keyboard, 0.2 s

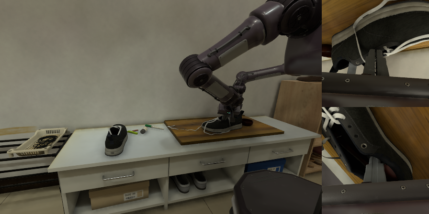R 475 326 973, -21 96 -17, 33 23 92, 0. L 401 295 902, 12 72 69, -96 -7 25, 2. Base. Camera 808, 1 25 97, 100 -2 0

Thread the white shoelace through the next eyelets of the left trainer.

R> z4 L> d1 f3 w2 k3 q5 l5
